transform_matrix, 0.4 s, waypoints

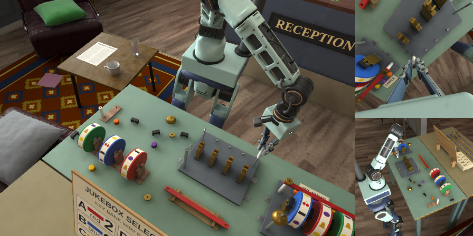R 363 368 149, 0 0 -100, -57 -82 0, 13. Base. Camera 941 279 855, -59 -27 -76, -46 88 5
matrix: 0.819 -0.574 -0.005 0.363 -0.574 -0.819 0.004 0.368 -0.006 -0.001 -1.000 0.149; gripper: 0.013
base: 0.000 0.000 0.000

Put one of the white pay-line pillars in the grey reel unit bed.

matrix: 0.819 -0.574 -0.004 0.364 -0.574 -0.819 0.005 0.369 -0.006 -0.002 -1.000 0.140; gripper: 0.001
